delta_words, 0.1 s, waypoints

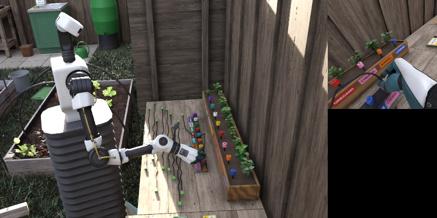R 139 979 1350, 69 53 50, 59 0 -80, 0, tips 16 38 125, 16 54 126, 7 44 71, -10 40 63, -21 39 57. Base. Camera 1066, -3 47 88, 100 6 0

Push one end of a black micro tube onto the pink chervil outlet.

R down 6 away 1 tipaway 0t501518493i503481492m500500498r500500498l501501499 B500500500
